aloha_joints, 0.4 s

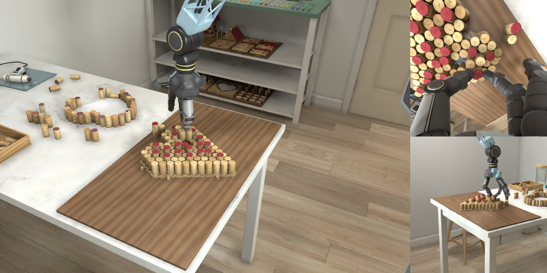R joints 30 60 -3 87 4 31 36, 689 -402 109, 1 -3 -100, 33 -94 3, 17, tips 0 -21 176, 30 96 176, 0 18 178, -30 95 176. Torso joints 651. Camera 534 640 722, 7 -84 -54, -99 -10 2
[0.521, 1.053, -0.060, 1.523, 0.064, 0.539, 0.625, 0.11, 0.000, -0.021, 0.176, 0.030, 0.096, 0.176, 0.000, 0.018, 0.178, -0.030, 0.095, 0.176, 0.651]

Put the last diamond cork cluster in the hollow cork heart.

[0.524, 1.094, -0.057, 1.503, 0.062, 0.516, 0.614, 0.01, 0.000, -0.020, 0.175, 0.030, 0.095, 0.176, 0.000, 0.016, 0.177, -0.030, 0.096, 0.176, 0.651]
